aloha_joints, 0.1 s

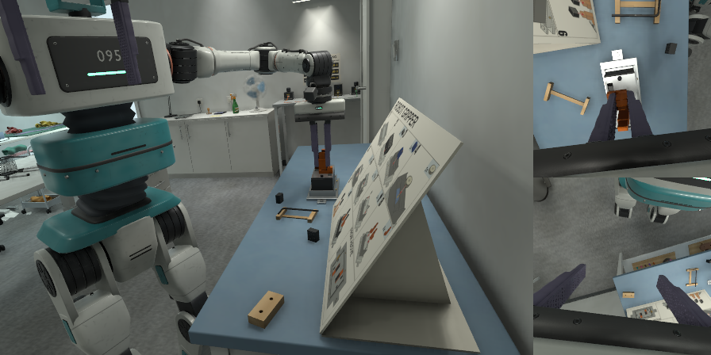R joints 127 36 -84 115 -50 100 -95, 300 -115 362, 0 0 -100, 0 100 0, 128. L joints 76 83 -83 113 86 -84 144, 375 418 93, 0 0 -100, -91 -42 0, 19. Torso joints 389. Base. Camera 811 -336 351, -62 72 -32, 78 62 -10
[1.330, 1.455, -1.448, 1.966, 1.499, -1.472, 2.519, 0.15, 2.216, 0.620, -1.466, 2.009, -0.880, 1.754, -1.657, 1.00, 0.389, 0.000, 0.000, 0.000]

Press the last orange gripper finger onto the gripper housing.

[1.333, 1.452, -1.444, 1.965, 1.502, -1.482, 2.519, 0.00, 2.217, 0.620, -1.465, 2.009, -0.879, 1.754, -1.658, 1.00, 0.389, 0.000, 0.000, 0.001]
